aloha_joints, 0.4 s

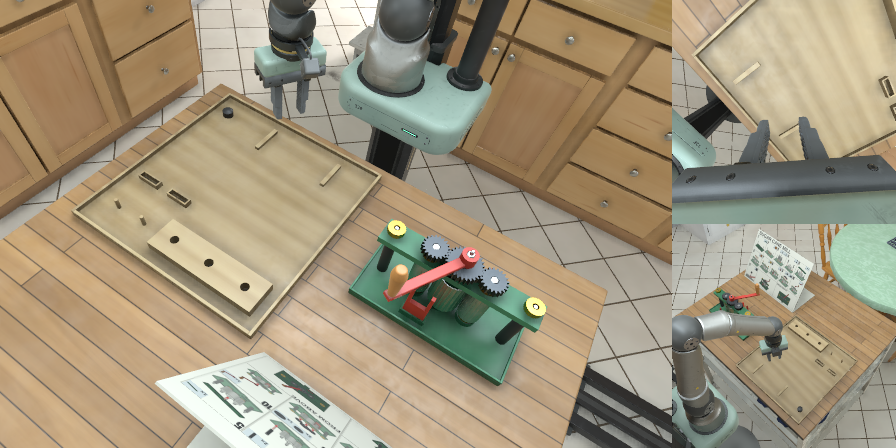R joints -10 4 -18 128 2 48 -69, 394 -45 170, 0 0 -100, 87 -50 0, 35. Torso joints 536. Base. Camera 924 331 718, -54 -25 -81, -54 84 10
[-0.171, 0.066, -0.310, 2.232, 0.029, 0.844, -1.207, 0.32, 0.536, 0.000, 0.000, 0.000]

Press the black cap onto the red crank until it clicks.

[0.007, 0.154, -0.401, 2.275, 0.089, 0.721, -1.520, 0.32, 0.536, 0.000, 0.000, 0.000]
